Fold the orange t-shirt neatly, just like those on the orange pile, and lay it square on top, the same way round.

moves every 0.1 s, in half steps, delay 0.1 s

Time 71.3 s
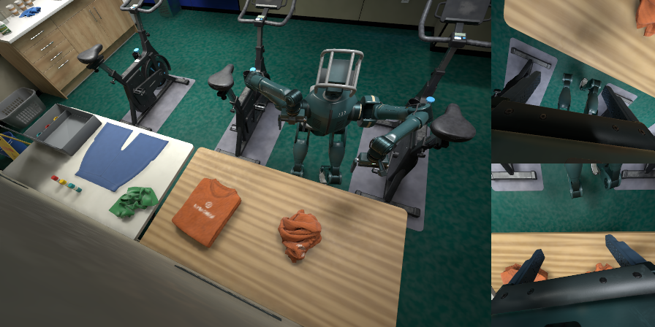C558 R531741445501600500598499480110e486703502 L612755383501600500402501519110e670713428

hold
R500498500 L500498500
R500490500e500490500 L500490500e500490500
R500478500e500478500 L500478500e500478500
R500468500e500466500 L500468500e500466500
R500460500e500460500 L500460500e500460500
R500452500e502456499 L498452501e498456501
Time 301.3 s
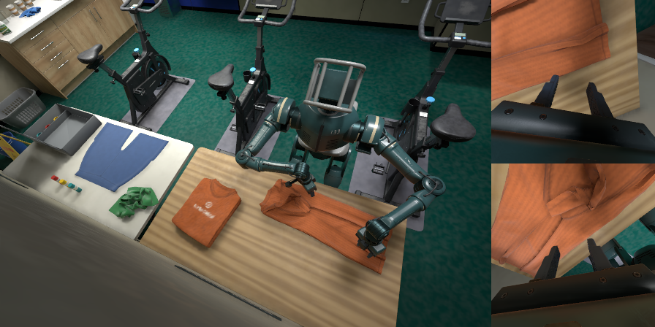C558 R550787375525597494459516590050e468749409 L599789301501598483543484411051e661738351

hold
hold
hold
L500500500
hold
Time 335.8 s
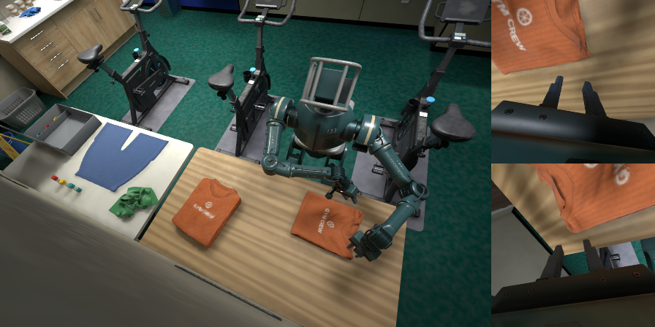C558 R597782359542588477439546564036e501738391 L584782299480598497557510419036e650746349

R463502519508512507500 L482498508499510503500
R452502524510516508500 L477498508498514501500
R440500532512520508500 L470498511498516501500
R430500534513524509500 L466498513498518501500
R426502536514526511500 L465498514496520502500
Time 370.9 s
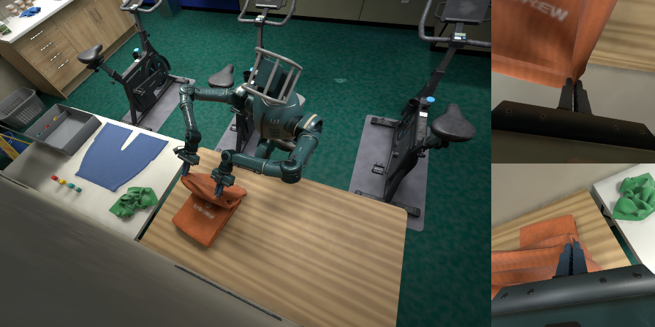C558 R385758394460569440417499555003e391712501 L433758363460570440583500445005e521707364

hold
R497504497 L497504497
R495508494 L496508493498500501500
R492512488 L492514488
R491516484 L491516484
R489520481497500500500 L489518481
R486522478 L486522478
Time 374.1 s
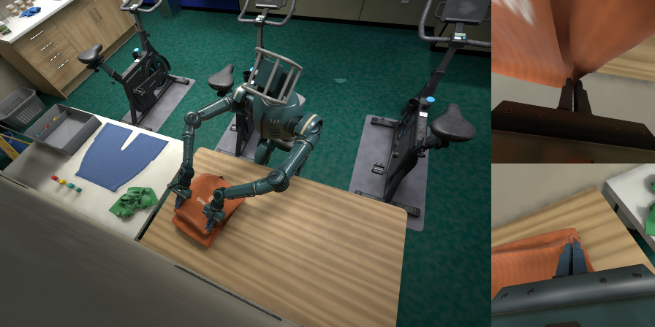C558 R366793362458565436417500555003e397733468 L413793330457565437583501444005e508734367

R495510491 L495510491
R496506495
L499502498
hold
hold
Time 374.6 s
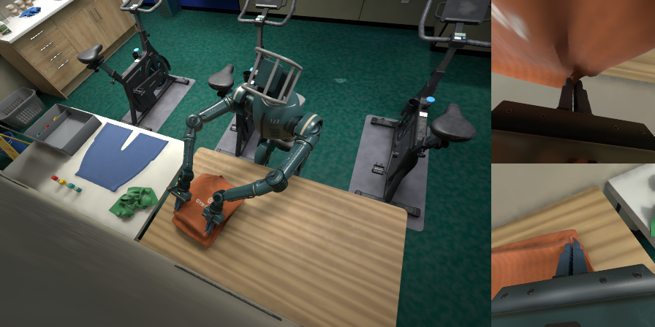C558 R365796360458564436416500555003e398735466 L412795328457564436583501444005e507736368

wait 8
R497500497 L497502497
R496502495 L496504495
R495504491 L496506493
R492506488 L497506490
R491508487 L494506490497500500500
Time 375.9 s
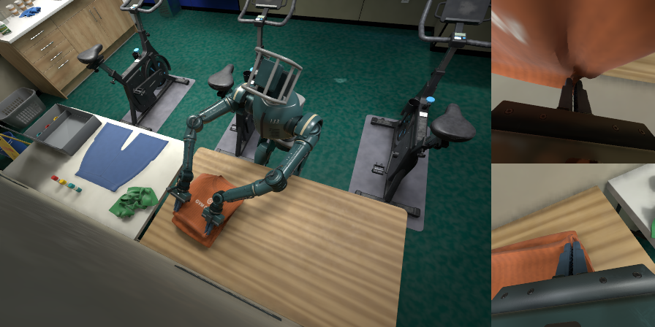C558 R364796359458564436416500555003e399736465 L412796327457564436583501444005e506736368

R488508486 L492506488
R490508485 L492508488
R490510485500502500500 L494510487500498500500
R491512484 L494512487
R491512487 L492512488
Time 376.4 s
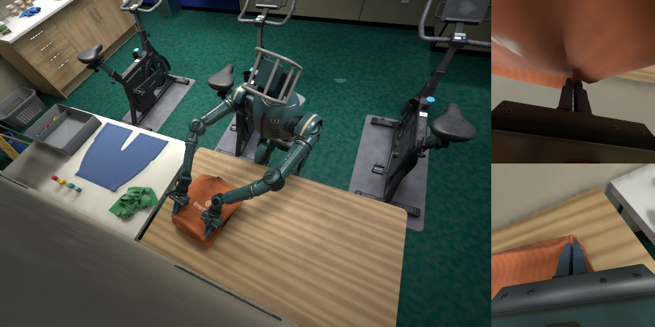C558 R362798355458564436417500555003e402739460 L410798324458564436584500445005e504739370

R493512485 L494512490
R491514487 L495512488
R494518487 L495514488
R494518490 L495516491
R495520491 L495516491
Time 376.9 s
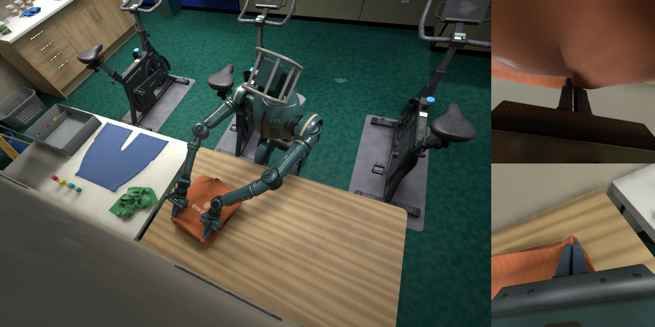C558 R360800351458564436417500555003e406742455 L408800322457564436583500445005e501742373

R494522492
L498516494
L498516494
hold
hold
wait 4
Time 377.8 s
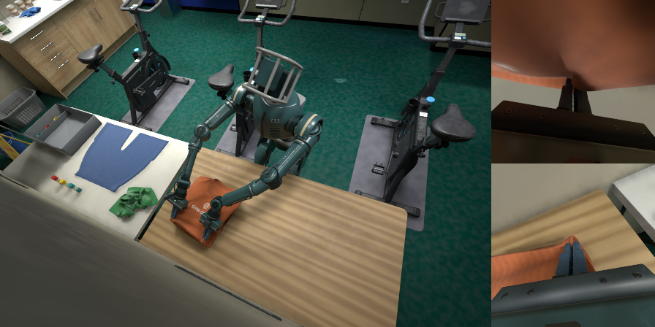C558 R360800350457563435417501555003e408744453 L408800322457563435583500445005e500743374

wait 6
R499520498
hold
hold
hold
hold
R499516498 L499510496
R499512498503500500510 L499506496500500497510
R499508498502500499509 L499504496500500497507
R499504498502500499514 L497498497502500499510
R503498497 L497494500
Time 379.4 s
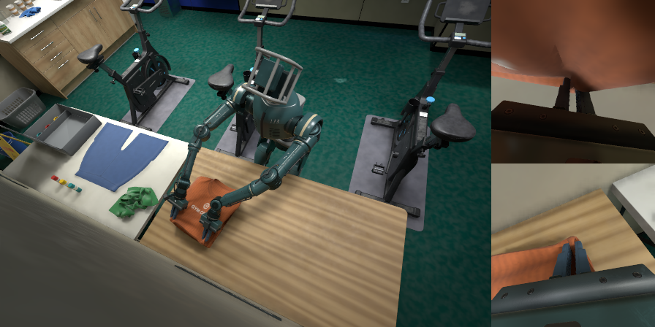C558 R359800350457564436417500556012e408744454 L408800321458564435584499445012e500743374

R502496499 L500494500
R497496505 L507494496
R488498513 L516496491
R478498521 L527498485
R474496528500500500505e480488523 L533496483500500500505e528480474
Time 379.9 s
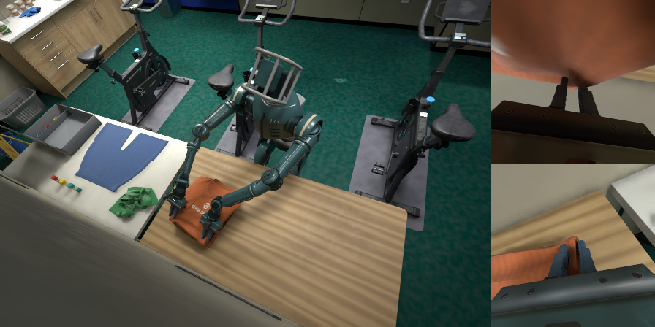C558 R358799351458564436417500555020e406743455 L409799320458564436584500445020e502741372

R475484532e474480528 L534486481
R478470532500500500508e472474535 L531472487500500500509
R483460533e471468540 L532462491
R487456534502500499503e473464539 L532458494502500499503
R491460536503500497500 L533462498503500497500
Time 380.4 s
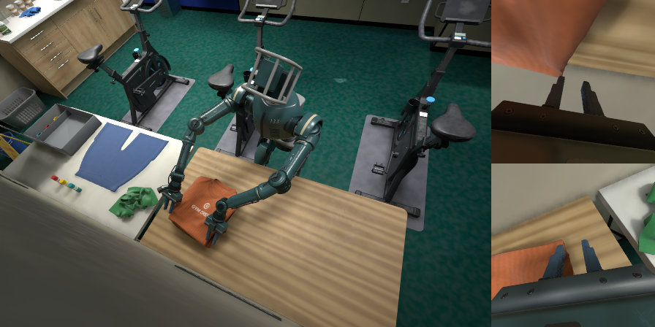C558 R352793360457564436417500556031e400737463 L418793316458564436583500445031e511734364

R495468541505500496504 L536468506505500496504
R498472547506498495500 L540472513507500496500
R499470551507498496504 L542472519507500496504
R503472553507500496500 L545474525506500495500
R506476553506500495504 L546476529506500495504
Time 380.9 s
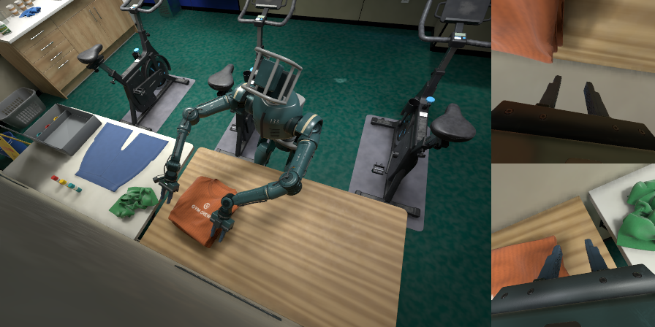C558 R351784371460568439417500555042e393729476 L428784319460568439583500445042e522726359

R507478554506500495500 L547480534507500496500
R510480555506500495504 L547482536507500496504
R516486552506500495500e492478549 L545486535506500495500e536476493
R519490550506500498503 L543488535506498495503e533478496
R520492548506500498500 L540494534506498495500e529484497
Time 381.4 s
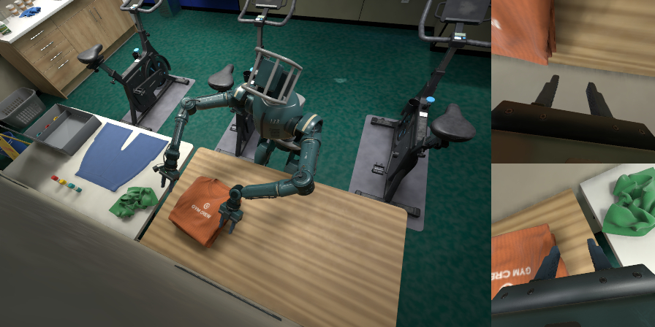C558 R353779385462573443417500555050e390723490 L440779327462572442583500444050e534719355

R522494550505500496504 L538494536506500498504e529488497
R523492549505500496500 L537494537506500498500
R523494549505500496503 L538496538505500496503
R523496549505500496500 L538496538505500496500
R524496550506500498503 L537496540505500496503
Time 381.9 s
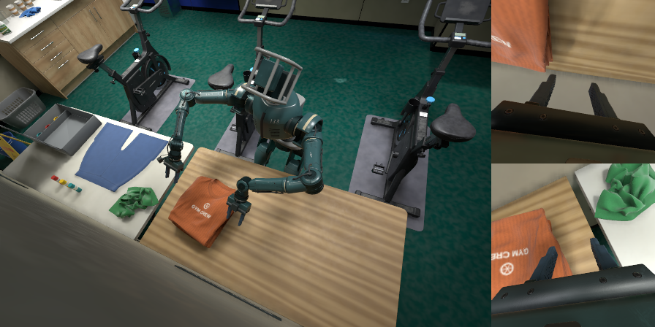C558 R359776399464576446417500556060e389720503 L452777338465576446584500445060e542716354

R524496550506500498500 L537496540505500496500
R524498550505500496503 L536496543505500496503
R526498552505500496500e506496547 L536498545506500498500e520488502
R526498552505498496503 L535500547506500498503
R525498547505498496500 L532500544
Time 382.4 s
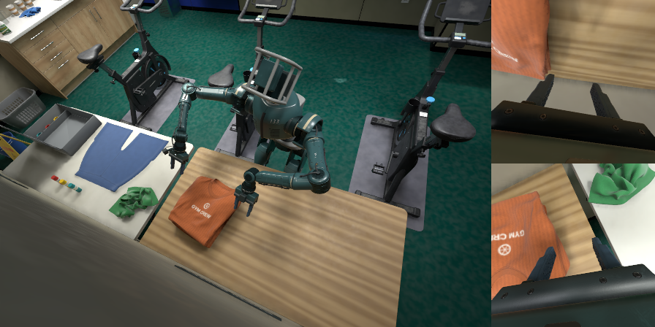C558 R366776413466580450417500556066e390720516 L462776349467580449583500445066e549714354

R521500540 L527500538503500497500
R516500528503500497500 L519500528
R513500521 L514500520503500497500
R506500510 L506500510
hold
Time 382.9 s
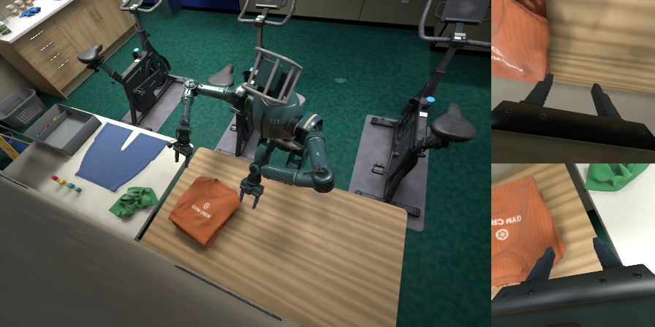C558 R371775423469582452417501555069e392721525 L468776358468581452583500445069e552713354

R500502500
hold
hold
hold
R508500494504500499500
R515502487507500496496
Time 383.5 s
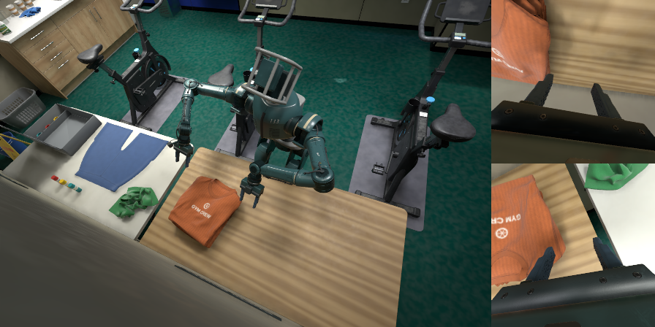C558 R371776423469582452417501555069e392722525 L469776359468582452583500445069e552713354

R523504478510500494500
R531506471513500491496
R540508466515500490500
R543512464517500489495e497474432
R543516464518500487500e499480428
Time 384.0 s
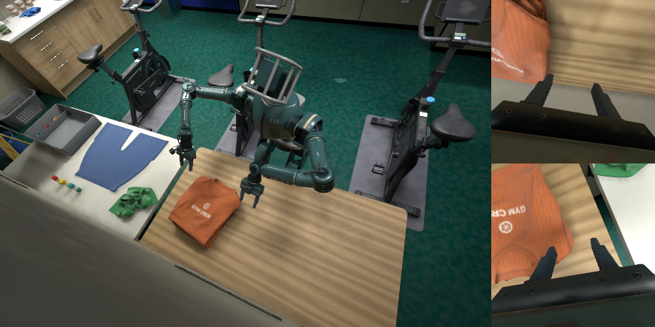C558 R379777416475589462417500555057e390718514 L469776358468582452583500445069e552713354

R541516465521500487496e501484428 L500500500
R541520468519500489500
R538522468517500489496
R537528469514500488500
R535534473515500490497
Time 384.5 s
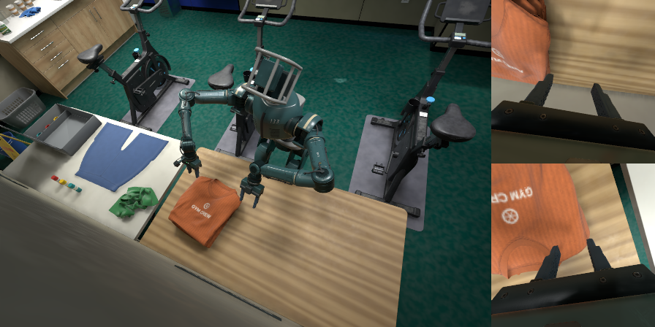C558 R390782407485596478417500556048e391715495 L469776359468582452583500445069e552713354

R532536476513500491500
R526534478510500494500
R518528484506500495500
R513520491505500496500
R507510496503500497500
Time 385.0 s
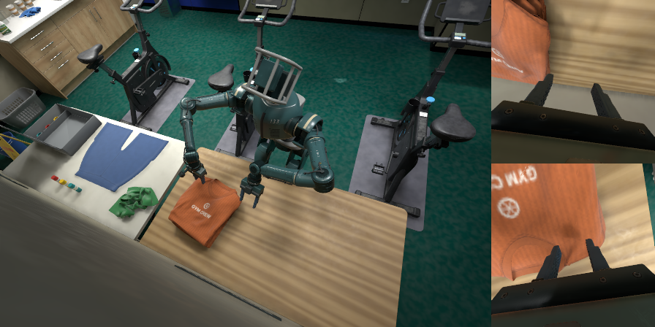C558 R397791402491599488417500556045e392718482 L469776359468582452583500445069e552713354

hold
hold
R500504500
R500508500
R500514500
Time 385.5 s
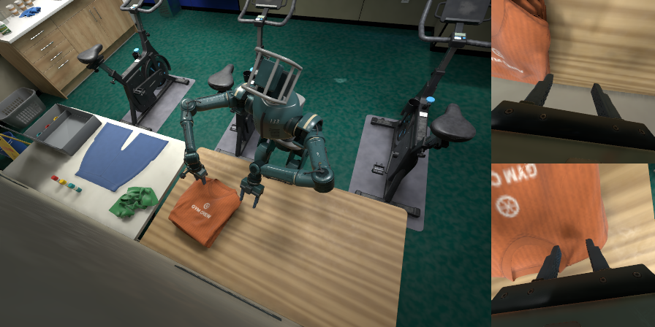C558 R397792401492599489417500556045e393719480 L469776359468582452583500445069e552713354

R500516500
R500520500
R499522498
R500524500500498500500e500508494
R502524499e502502493
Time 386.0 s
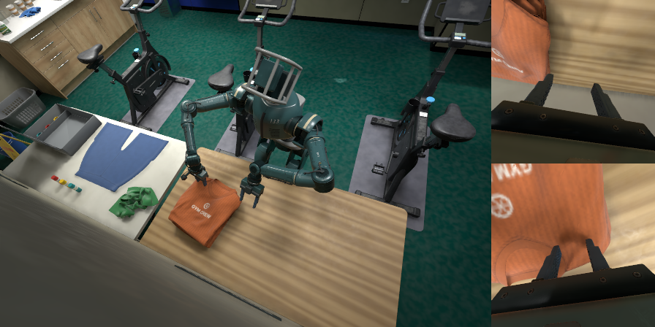C558 R397797401492599489417500556045e393721480 L469776359468582452583500445069e552713354

R502522499e502504493
R502518499e500508497
R500514500
R500510500500500500497
R501508502500500500509
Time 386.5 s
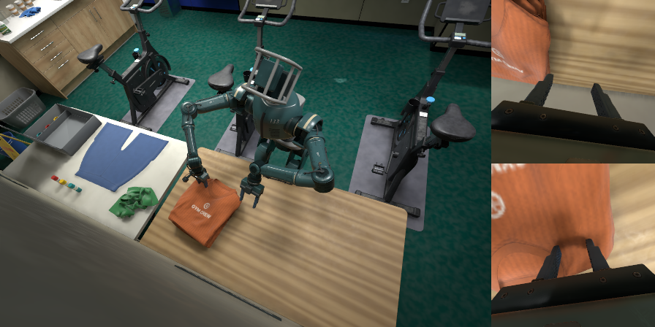C558 R398802401492599489416500555045e393723478 L469776359468582452583500445069e552713354

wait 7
R500506500
hold
hold
hold
R500508500
hold
hold
hold
hold
hold
R500506500499500498493
hold
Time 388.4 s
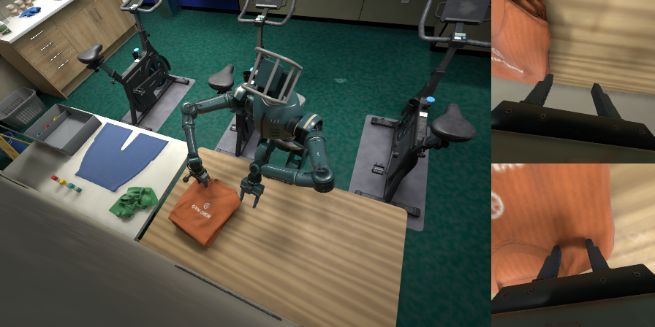C558 R398802401492599489416499555044e393723478 L469776359468582452583500445069e552713354

R500506500499500498493
R501508502500500497496
hold
R503506500
R503506500499500498493
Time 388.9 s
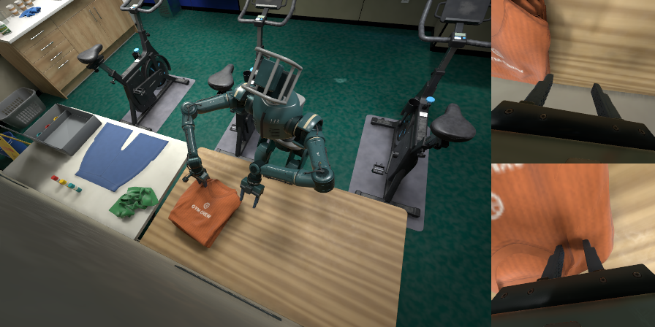C558 R397802401492599489417500555034e393723478 L469776359468582452583500445069e552713354

R503508500
R502508499500500500496
hold
hold
hold
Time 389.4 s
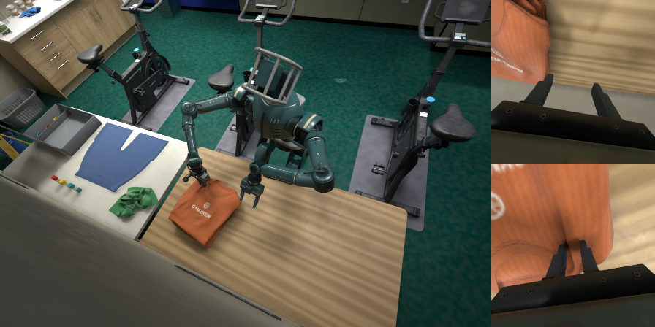C558 R397803401491599489417499555024e393723478 L469776359468582452583500445069e552713354

R501506502500500497493
hold
R500508500499500498496
hold
hold
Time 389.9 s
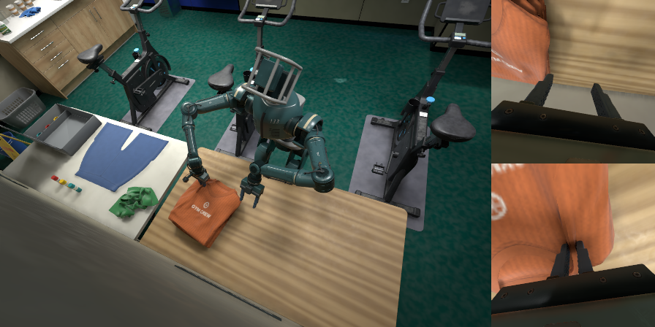C558 R397803401492599488417500555014e393724478 L469776359468582452583500445069e552713354

hold
R500506500502500499494
hold
R500508500500500500497
hold
R501506502
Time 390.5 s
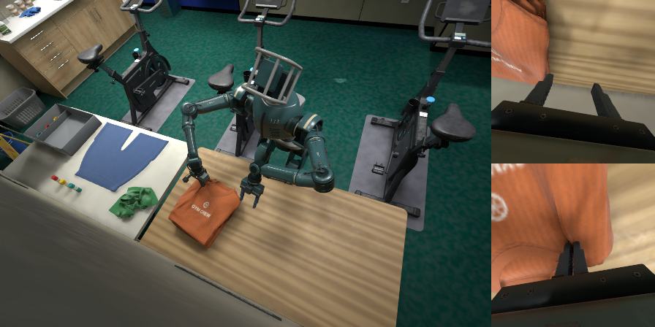C558 R397803401492599488417500555004e393724478 L469776359468582452583500445069e552713354

hold
R500506500502500499497
hold
R501508502
hold
